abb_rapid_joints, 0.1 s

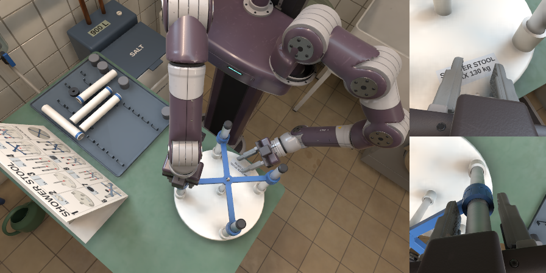R joints -40 52 29 59 0 41 18, 438 125 205, 0 0 -100, 37 -93 0, 48. L joints 91 92 28 96 84 45 137, 216 237 46, 71 -47 -53, -55 -83 0, 36. Torso joints 927. Base. Camera 617 243 968, -39 -18 -90, -60 79 10
T_ROB_R: MoveAbsJ [-39.7,51.8,28.8,58.5,-0.1,40.8,18.0], vmax, fine, tool0;
T_ROB_R: g_MoveTo 47.9;
T_ROB_L: MoveAbsJ [90.6,91.8,28.0,95.5,83.6,44.8,137.2], vmax, fine, tool0;
T_ROB_L: g_MoveTo 36.4;
Set_torso [927.4];
Set_base [0.0,0.0,0.0];

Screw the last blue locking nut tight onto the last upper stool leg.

T_ROB_R: MoveAbsJ [-39.7,52.0,28.7,58.5,-0.1,40.8,12.1], vmax, fine, tool0;
T_ROB_L: MoveAbsJ [89.8,91.9,28.1,95.2,84.8,44.7,137.0], vmax, fine, tool0;
